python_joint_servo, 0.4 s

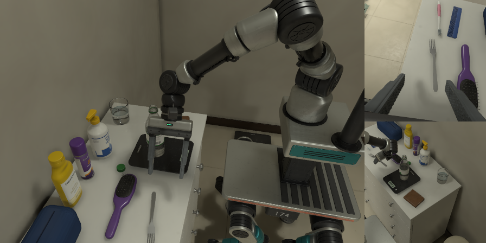R joints -56 42 -42 105 75 58 58, 462 347 112, -1 53 -85, 100 6 3, 85. Torso joints 195. Camera 311 866 772, 15 -75 -65, -98 -20 1
arm.servo_j([-0.984, 0.728, -0.735, 1.831, 1.311, 1.008, 1.014])
arm.gripper.move(0.085)
torso.move(0.195)

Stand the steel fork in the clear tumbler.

arm.servo_j([-0.914, 0.902, -0.700, 1.484, 1.183, 1.159, 1.125])
